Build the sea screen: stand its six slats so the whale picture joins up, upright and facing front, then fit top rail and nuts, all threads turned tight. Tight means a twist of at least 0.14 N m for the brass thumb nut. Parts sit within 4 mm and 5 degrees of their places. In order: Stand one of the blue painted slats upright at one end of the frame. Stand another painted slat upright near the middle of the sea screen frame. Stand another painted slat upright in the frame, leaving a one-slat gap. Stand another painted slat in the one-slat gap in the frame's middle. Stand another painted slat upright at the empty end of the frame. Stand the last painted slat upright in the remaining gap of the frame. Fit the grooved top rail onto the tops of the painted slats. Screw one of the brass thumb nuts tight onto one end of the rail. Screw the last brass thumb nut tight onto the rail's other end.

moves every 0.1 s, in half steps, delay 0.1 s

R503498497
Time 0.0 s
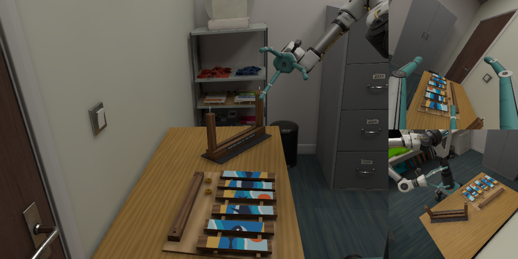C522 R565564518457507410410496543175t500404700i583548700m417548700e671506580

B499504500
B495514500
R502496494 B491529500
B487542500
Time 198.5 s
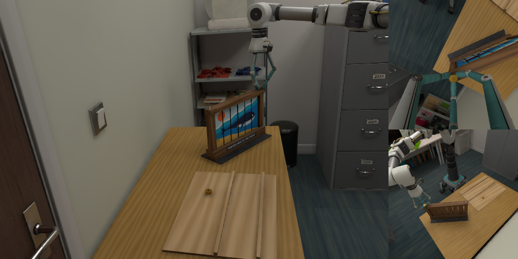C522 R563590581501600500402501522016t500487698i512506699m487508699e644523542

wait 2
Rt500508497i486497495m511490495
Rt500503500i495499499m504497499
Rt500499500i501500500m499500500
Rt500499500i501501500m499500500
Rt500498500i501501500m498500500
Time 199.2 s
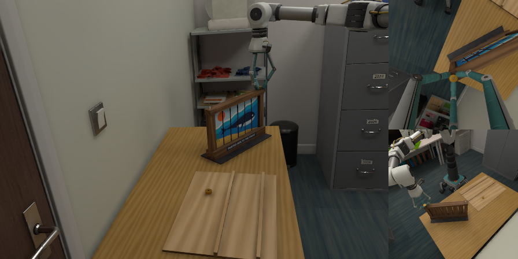C522 R563590581501600500403501526018t500485699i514507699m487509699e644523542

Rt500498500i501502500m498501500
Rt500496500i502503500m496502500
R501496496t500497500m497502500
Ri502502500
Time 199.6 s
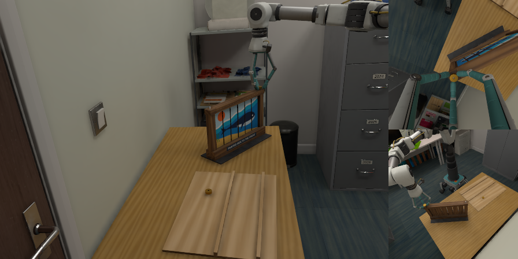C522 R563590581501600500403501526024t500482699i516508699m484509699e644523542

Ri501500500
R501496496499494502500i501500500
R503496497499458502500t500498500i501501500m499500500
R503496497500414500500
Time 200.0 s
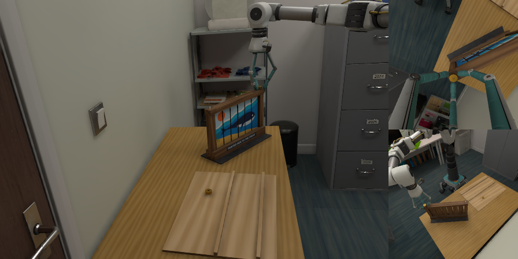C522 R563590581500600500403500524028t500481699i518510699m482511699e644523542

R503496497500382500500t500498501i501501500
R501498496500366500500
R501498496500360500500
R503496497502358501500
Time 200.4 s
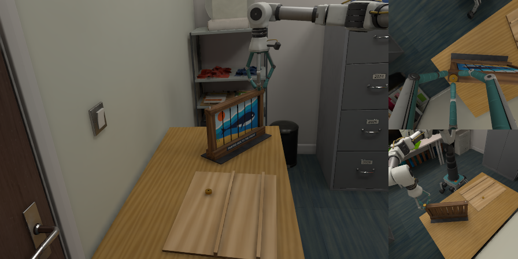C522 R563590581500600500407500463031t500478700i519511699m481511699e644523542

R503496497502356501500
R503496497502356501500
R503496497500356500500m500501500
R501498496500356500500
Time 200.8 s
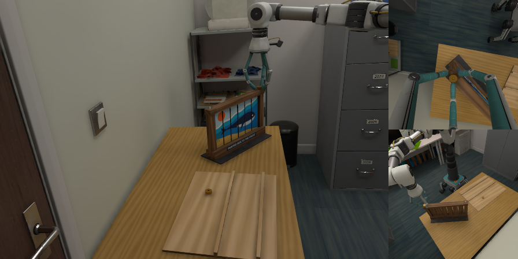C522 R563590581500600500460500408031t500478700i519511699m481511699e645523542

R501498496500356500500
R503498497500356500500
R503496497500356500500
R503496497500356500500
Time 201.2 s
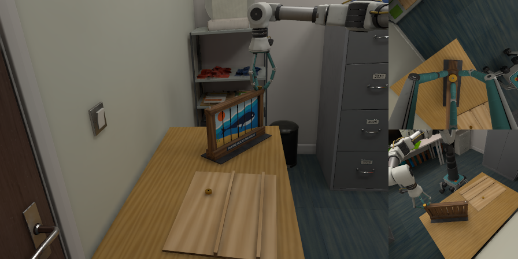C522 R563590581500600500537500407031t500478700i519511699m481511699e645523542

R503496497500356500500
R503496497502356501500
R503496499502358501500
R503496499499358502500
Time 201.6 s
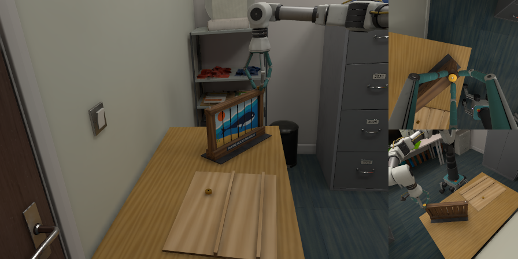C522 R563590581500600500592500460031t500478700i519511699m481511699e645524542

R501496496500356500500
R501496496500356500500
R501496496500356500500
R503496497500356500500
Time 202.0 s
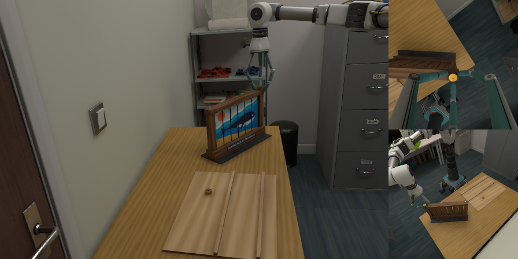C522 R563590581500600500593500537031t500478700i519511699m481511699e645524542

R503498497500356500500
R503498497500364500500
R503496499500400500500
R503496499500442500500
